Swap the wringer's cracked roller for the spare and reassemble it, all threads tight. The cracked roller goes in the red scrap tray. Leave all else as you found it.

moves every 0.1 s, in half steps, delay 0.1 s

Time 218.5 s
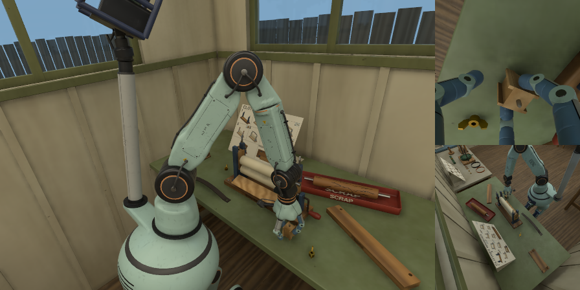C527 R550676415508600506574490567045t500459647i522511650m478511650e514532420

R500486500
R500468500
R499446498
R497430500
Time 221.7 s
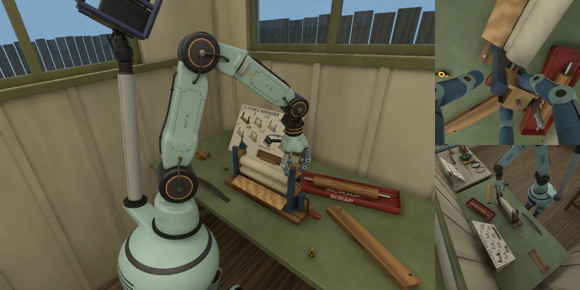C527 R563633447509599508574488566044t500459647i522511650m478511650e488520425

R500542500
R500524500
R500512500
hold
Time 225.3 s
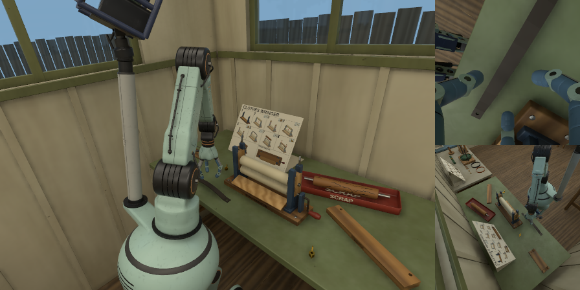C527 R475667502492599492574511567066t500459647i536521647m465521647e479531460

hold
hold
hold
R498512501t500505500i495497500m505497500
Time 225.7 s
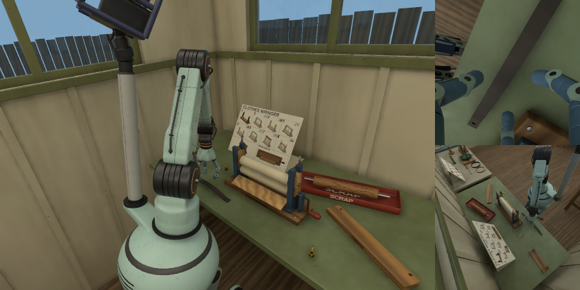C527 R473669504492599492573511567066t500459647i536521647m465521647e478533463

R498528501
R500542503t500505500
R500548503501498502500t500504499i495497498m505497498
R498544501t500501499i498499499m502499499
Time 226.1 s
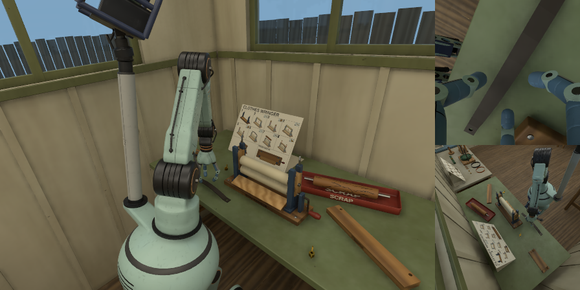C527 R473675504491599492573512567056t500464647i531518647m469518647e479536467

R498532501t500501500m500499500
R500518500i501500501m499500501
R500506500500500500500
hold
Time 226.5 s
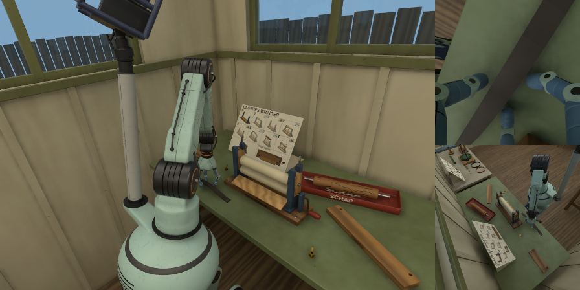C527 R472682504491599492573512568052t500466646i529517646m470517646e480540472

hold
Rt500505500i495497500m505497500
hold
Rt500505500i495497500m505497500
Rt500505500i495497500m505497500
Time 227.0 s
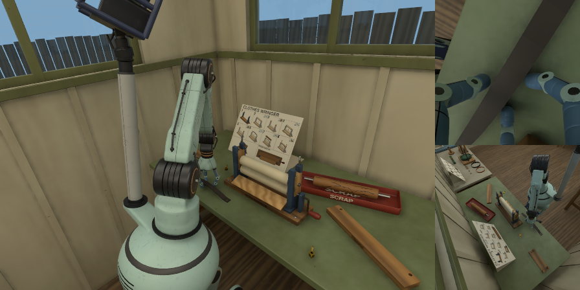C527 R472682504491599492573512568046t500469647i527515647m473515647e480540472

Rt500505500i495497500m505497500
Rt500505500i495497500m505497500
Rt500500499i495497500m505497500
Rt500499500i495497500m505497500
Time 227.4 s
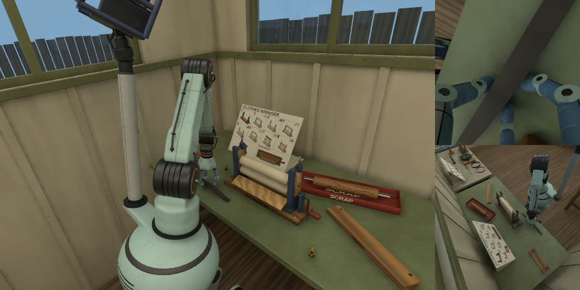C527 R472682504491599492573512568033t500475647i521512647m479512647e480540472

Ri495497500m505497500
Ri495497500m505497500
Ri495497500m505497500
Ri495497500m505497500
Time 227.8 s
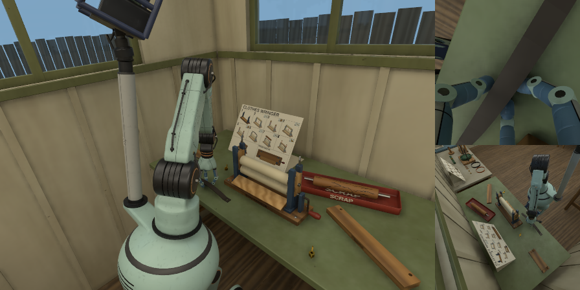C527 R472682504491599492573512568026t500473647i516509647m484509647e480540472

Ri495497500m505497500
Ri494497500m505497500
Ri494497500m505497500
Ri494497499m506497499
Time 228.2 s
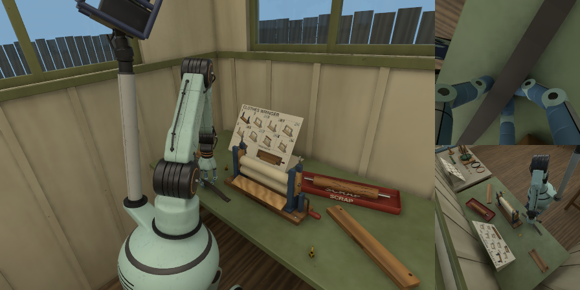C527 R472682504491599492573512568017t500473647i510505647m490505647e480540472

Rt500501500i496498499m504498499
Rt500505499i495497497m505497497
Rt500505500i497498499m503498499
Rt500501500i498499499m502499499
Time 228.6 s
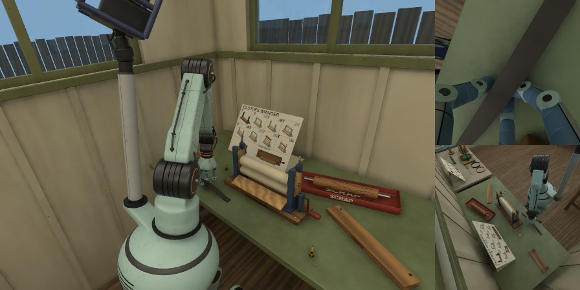C527 R472682504491599492573512568010t500475647i507503647m493503647e480540472

Rt500503499i494497497m505498497
Rt500506497i490495494m510495494
hold
Rt500506498
Ri490495495
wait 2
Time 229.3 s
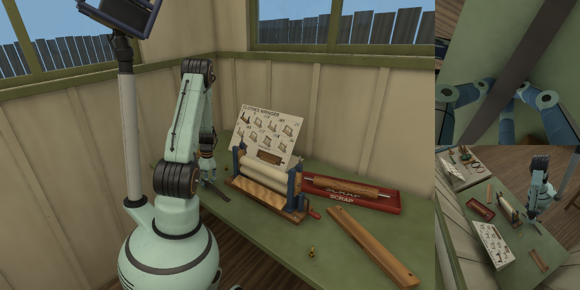C527 R472682504491599492573512568008t500477646i506502647m494502646e480541472

R500482500
R503462498
R517440493t500506498
R534424486
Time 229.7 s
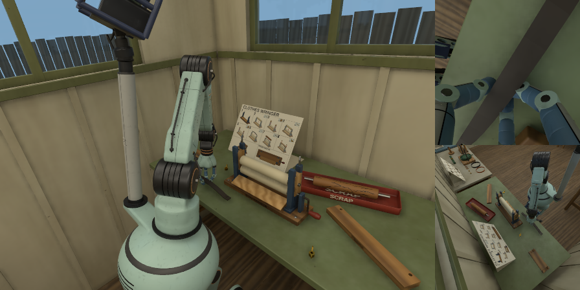C527 R474675504491599493573512568008t500477646i505502647m494502646e480536466

R548408481
R555396478
R563390475
R566392475
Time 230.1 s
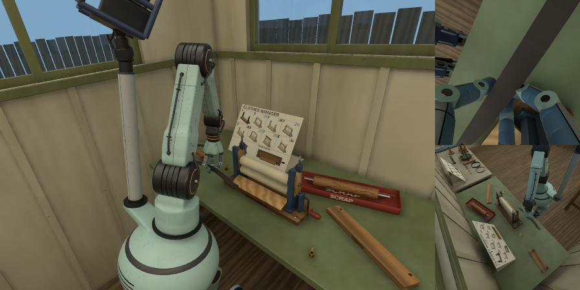C527 R484656500491599493573512568007t500477646i505502647m494502646e480527453

R567392474
R566396472
R567410474497502500500
R569430476
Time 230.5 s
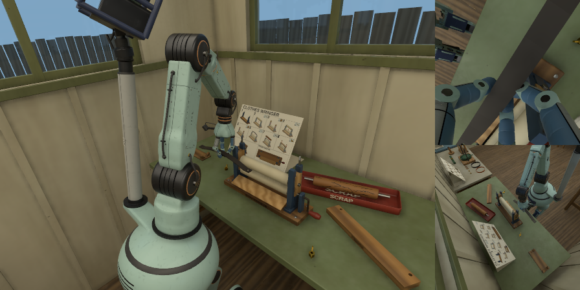C527 R499634494491599493573512568007t500477646i505502647m494502646e478519435

R581450472
R593464466
R606480459
R613492459498500501500
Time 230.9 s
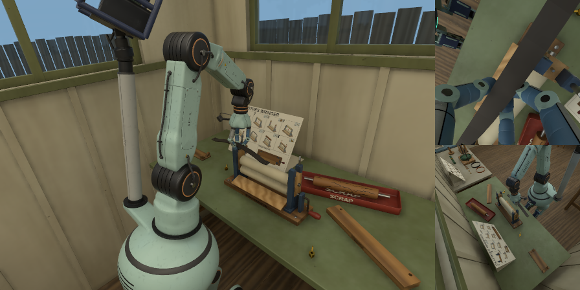C527 R520623486490599493573512567007t500477646i505502647m494502646e479519430

R604496463
R589498466
R566504475
R543510484
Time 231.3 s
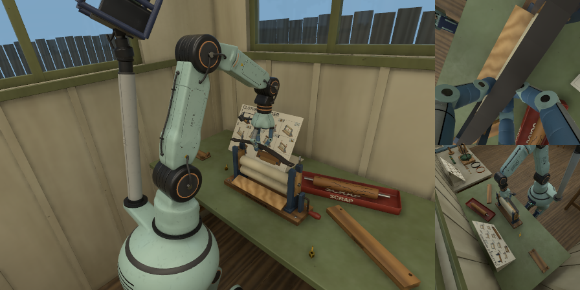C527 R538623480489599492573513567007t500477646i505502647m494502646e485521433

R520506493
R506502498
hold
R500498500499500498500
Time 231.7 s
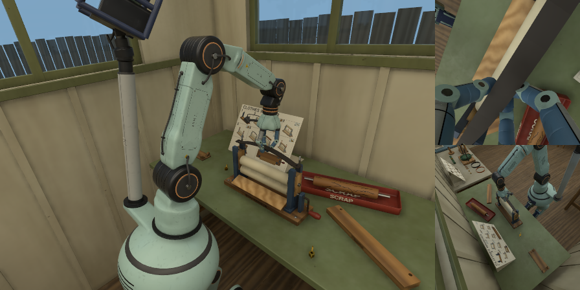C527 R542624478490599492573513567007t500477646i505502647m494502646e488522434

R500498500
hold
R500500500
R498504501496500501500
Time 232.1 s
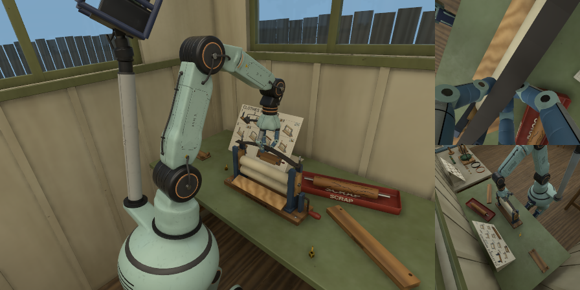C527 R542624478490599492573513567007t500477646i505502647m494502646e488522434

R498508501493498500500
R501512502
R500518500498500501500
R500522500
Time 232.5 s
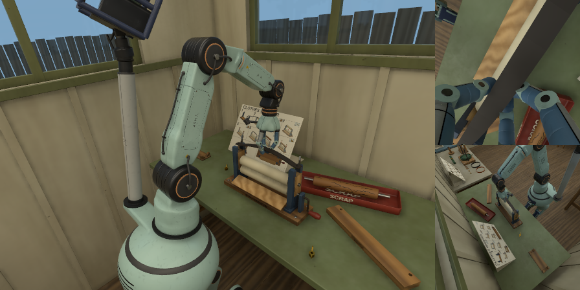C527 R542627478490599488573515567007t500477646i505502647m494502646e489523436

R500526500
R500522500
R500518500
R500516500
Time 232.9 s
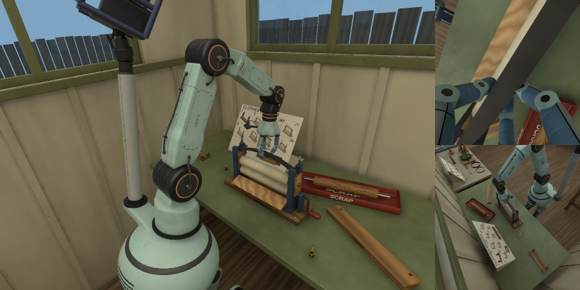C527 R542632478490599488573516567007t500478646i505502647m494502646e492524438

R500514500m510496495
R500508500
Rt500503499i490497495
R500502500m511497495
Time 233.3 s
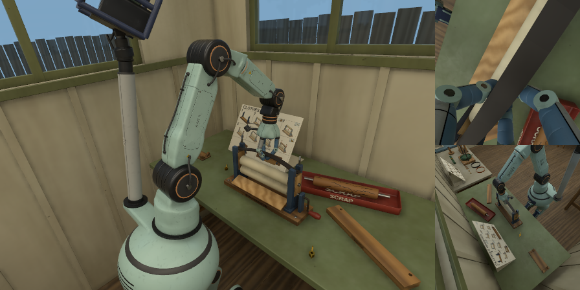C527 R542634478490599488573515567004t500481645i505500646m494500646e492525438

hold
hold
Ri489497495
R500494500
R500480500
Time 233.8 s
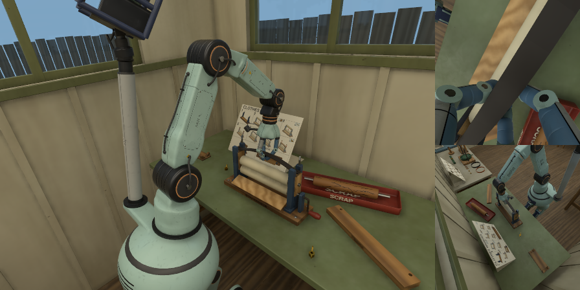C527 R542635478490599488573515567003t500482645i506500647m494499646e492525438

R500468500t500502499
R500462500
R500470500i489497494
R500484500
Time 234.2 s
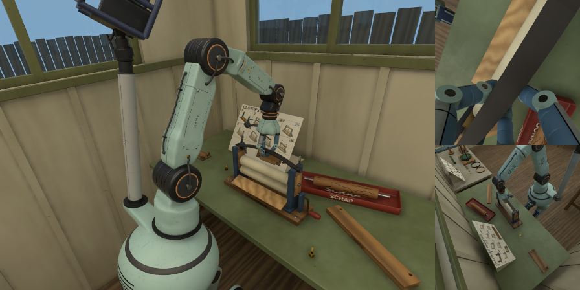C527 R542628478490599488573515567003t500482645i505499647m494499646e490523436

hold
hold
hold
R494502502502500496500
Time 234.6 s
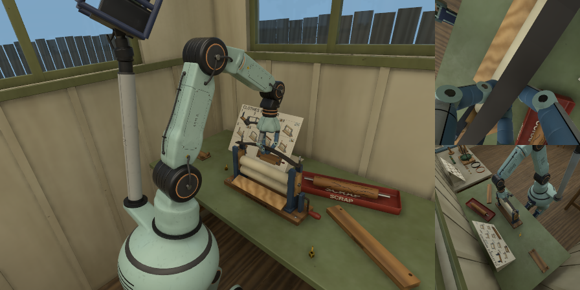C527 R542627478490599488573515567003t500482645i505499647m494499646e490523436

R492506503503500493500
R495510503502500496500
R500516503
R500522500
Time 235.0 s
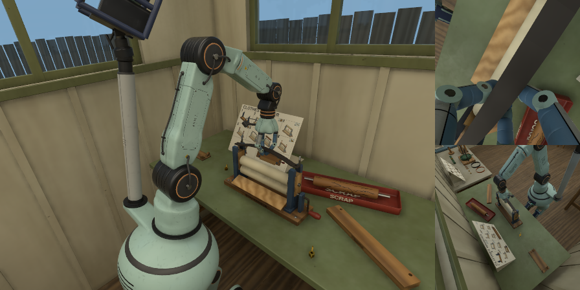C527 R541629479493599490573512567003t500482645i505499647m494499646e489522436

R500526500
R500522500
R500518500
R500516500
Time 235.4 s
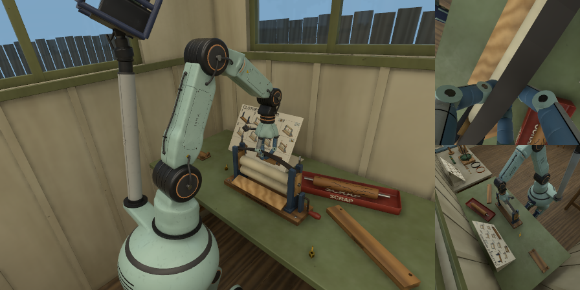C527 R541634479493599490573512567003t500482645i505499647m494499646e491524437

R500514500
hold
hold
R500500500
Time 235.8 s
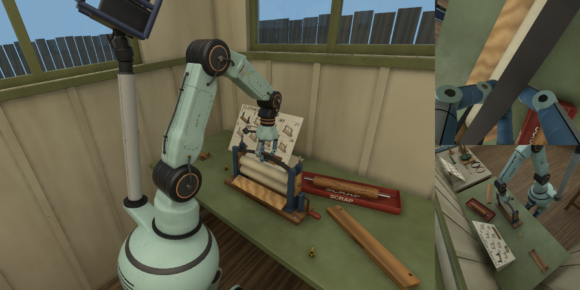C527 R541637479493599490573512567003t500482644i505499647m494499646e492524438

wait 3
Rt500498501i494500497m506500497
Rt500481504i516513503m485513503
Rt500468504i534524503m466523503
Rt500461501i545529500m455529500
Rt500472499i537522498m463522498
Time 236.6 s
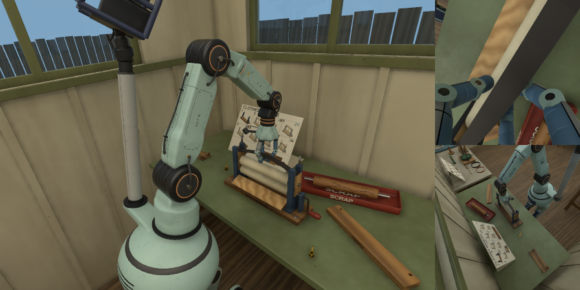C527 R541637479493599490573512567048t500460649i524514650m476513650e492524438

Ri522513496
hold
Rt500498499
hold
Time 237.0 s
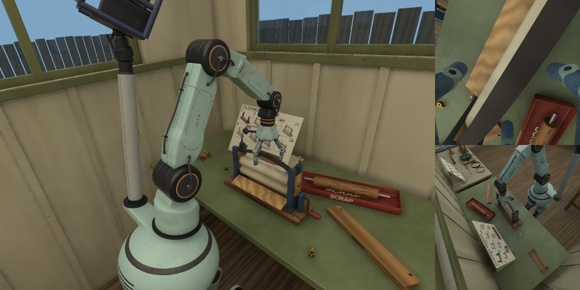C527 R541637479493599490573512567105t500439647i552530647m448530647e492524438

hold
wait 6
R500492500
R500474500
R500450500
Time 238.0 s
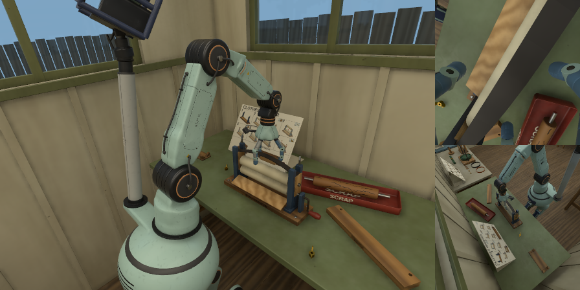C527 R541635479493599490573512567108t500438646i553531646m447530647e491524438

R500430497
R511426487500502500500
R527440473500504500500
R549454455500506500500
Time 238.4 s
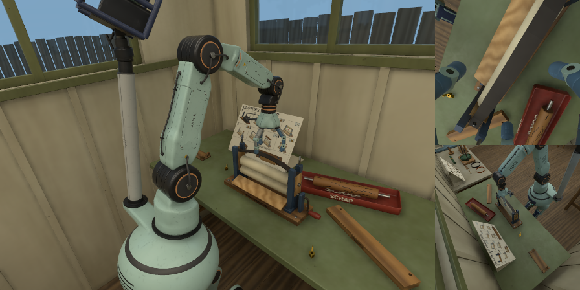C527 R543621477493599490574512566108t500438646i553531646m447530647e487521434

R570466436502510499500
R582480422502512496500
R588492413502514496500
R587500416500516497500
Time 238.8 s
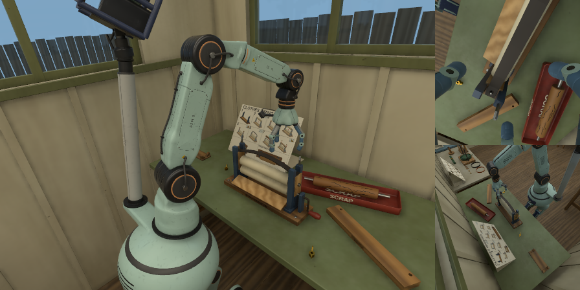C527 R558615463494600493579510561108t500438646i554531646m447530647e489521430

R584504421499518496500
R578518427501518494500
R570538433502516496500
R565560436502514496500
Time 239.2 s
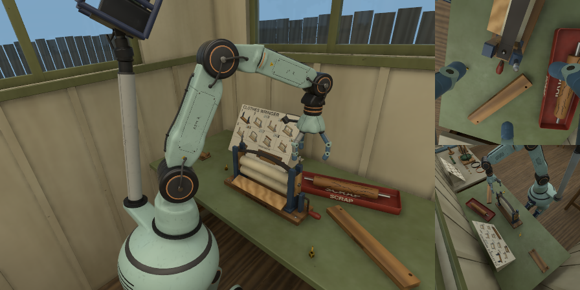C527 R576617446495600495586507550108t500438646i554531646m447530647e498525429

R568576434501514494500
R571582435501516494500
R572586432502516496500
R572586432502514496500
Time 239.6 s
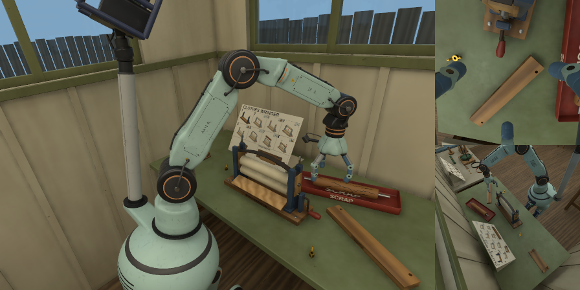C527 R591633432496600497591505540108t500438646i553531646m447530647e512532426

R572588432501514494500
R571586435501514494500
R571584435501512494500
R566580438502510496500
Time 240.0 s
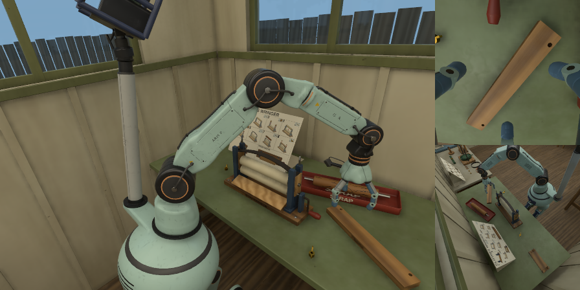C527 R606651418498600499595502530108t500438646i553531646m447530647e529545420

R557570445500508497500
R548558456
R535542470500504497500
R522526482
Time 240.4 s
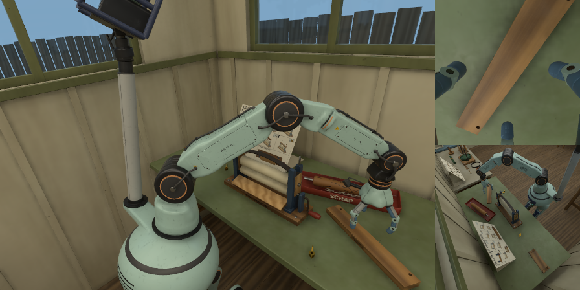C527 R618665407499600500597501526108t500438646i553531646m447530647e541560414

R509512491
hold
hold
hold
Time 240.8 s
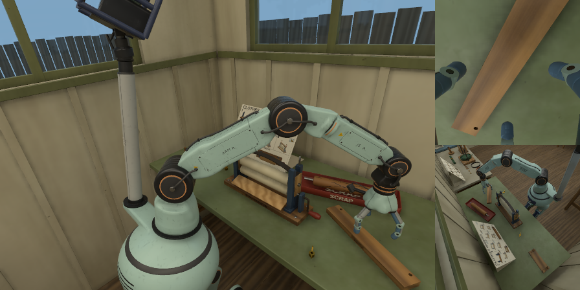C527 R620667405500600500597500525108t500438646i553531646m447530647e543564412

R498516501
R498534501499500498500
R500552500
R497560500
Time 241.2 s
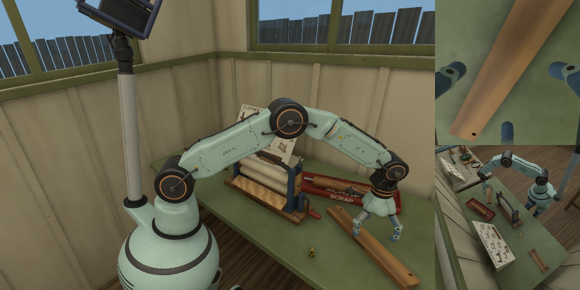C527 R620672405500600500597500525108t500438646i553531646m447530647e543566412

R494554499
R490538497
R492520499
hold
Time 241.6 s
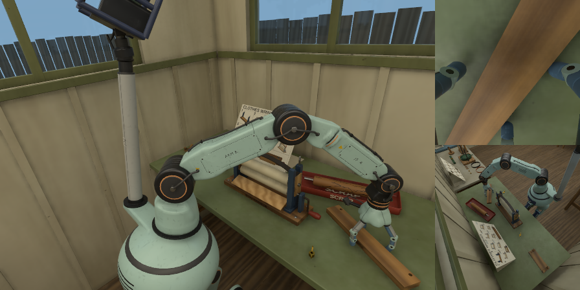C527 R618682405500600500597500525108t500438646i553531646m447530647e546570412

hold
hold
Rt500521500
Rt500514503
Rt500513502
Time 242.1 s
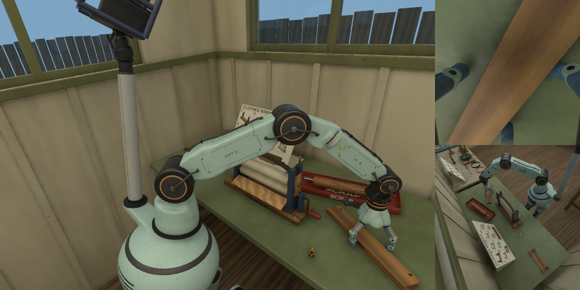C527 R618682405500600500597500525101t500448647i553531646m447530647e546571412

Rt500511502
Rt500514501
Rt500514500
Rt500515499
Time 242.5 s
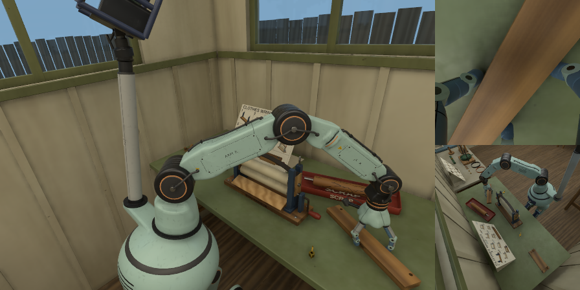C527 R618682405500600500597500525093t500460650i553531646m447531647e546570412

Rt500518497
Rt500519496
Ri500496501m500496500
Rt500515496i500493501m501494500
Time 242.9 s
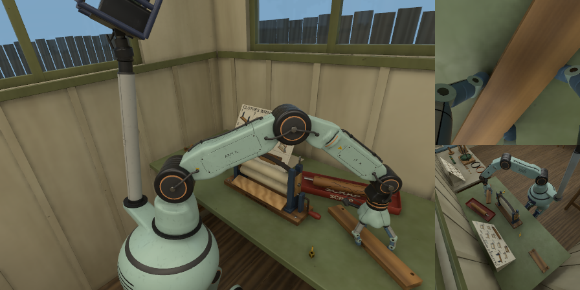C527 R618682405500600500597500525092t500467650i554536646m446536646e546571412

Ri499492501m501492501
R502498499
R500484500
R500468500
R500450500
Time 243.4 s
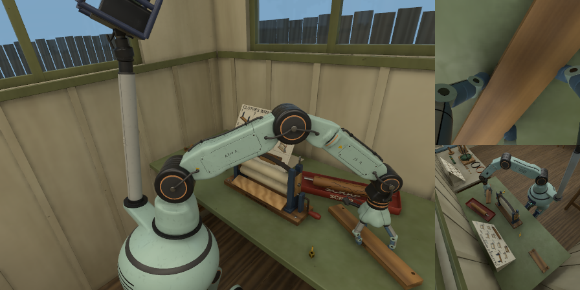C527 R618680405500600500597500525092t500467650i554536646m446536647e546570412

R500444500
R500462500
R500484500
hold
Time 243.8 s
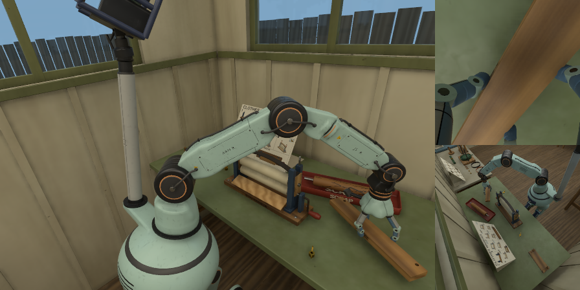C527 R618672405500600500597500525092t500467650i554536646m446536647e543565412

hold
R500476500
R499450498
R499422498
R496406501
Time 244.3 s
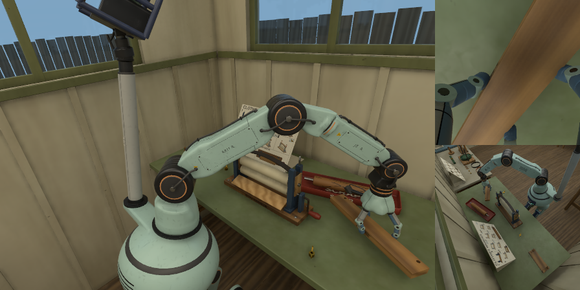C527 R618665405500600500597500525092t500467650i554536646m446536647e540560413

R495402503500498500500
R490404510
R473416527500496500500
R452422546500494500500
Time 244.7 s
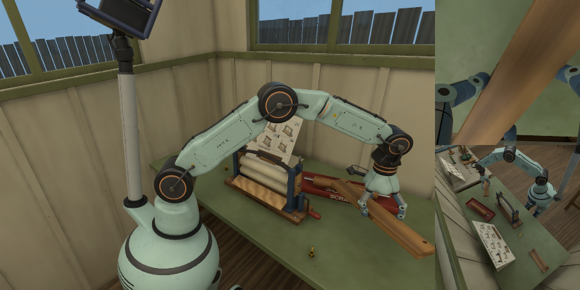C527 R616645406501600500597499526092t500467650i554536646m446536647e533549414

R437422560500492500500
R430418564500490503500
R429416565500488503500
R430418564501488502500
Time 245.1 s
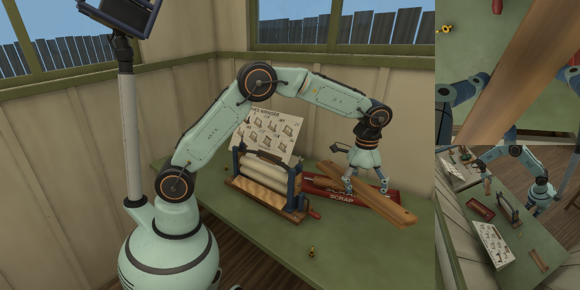C527 R605630417501600499595499531092t500467650i554536646m446536647e522538419

R435430561501488502500
R439446558501488502500
R433470565501486502500
R425488573501482502500
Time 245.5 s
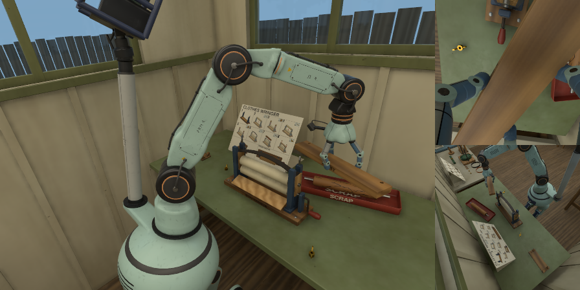C527 R590615430501600500592499540092t500467650i554536646m446536647e506527424

R414496583501480502500
R411498588501480502500
R407498591500480500500
R406496589501480502500
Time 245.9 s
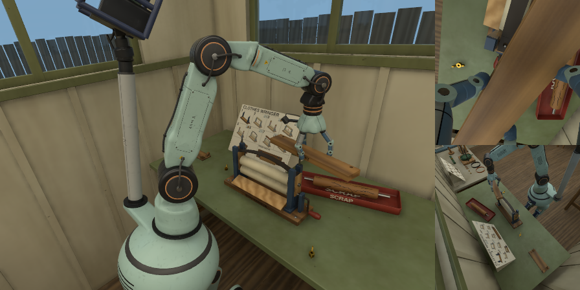C527 R572614448501600500585499552092t500467650i554536646m446536647e492521426

R409496587501482502500
R411496585501484502500
R422496577501488502500
R436498565501490502500
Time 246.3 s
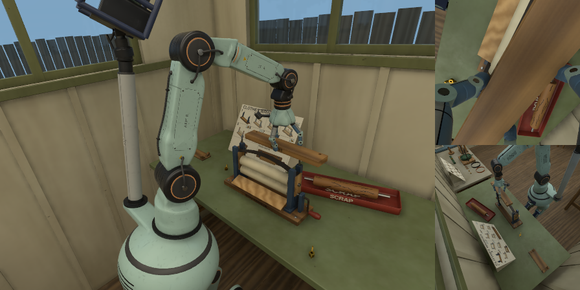C527 R552613466501600500577499564092t500467650i554536646m446536647e481518426

R454506545
R471510528501498502500
R488508514
hold
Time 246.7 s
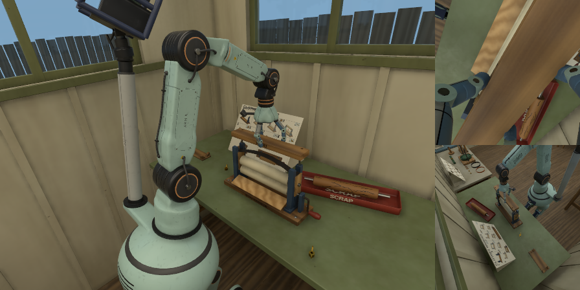C527 R541614477501600500574499567092t500467650i554536646m446536647e478517426

R500498500501500502500
R500498500
hold
R500502500
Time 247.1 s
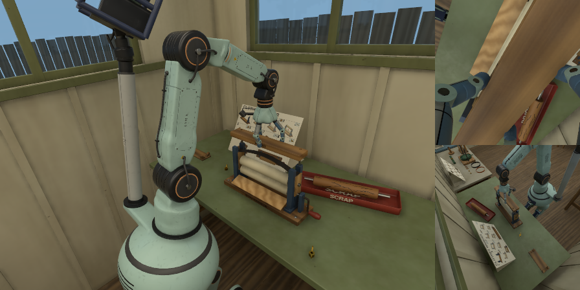C527 R541615477500600500574500567092t500467650i554536646m446536647e478518426

R502506499
R502512499
R500516500
R500516500
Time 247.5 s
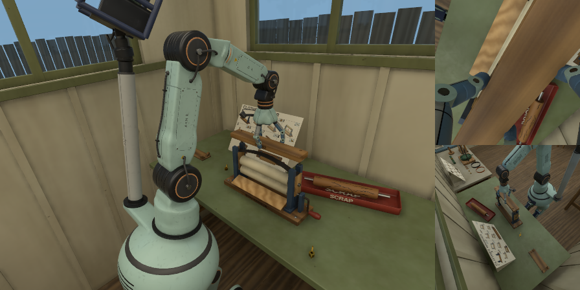C527 R541617477500600500574500567092t500467650i554536646m446536647e479518427

R500516500
hold
hold
hold
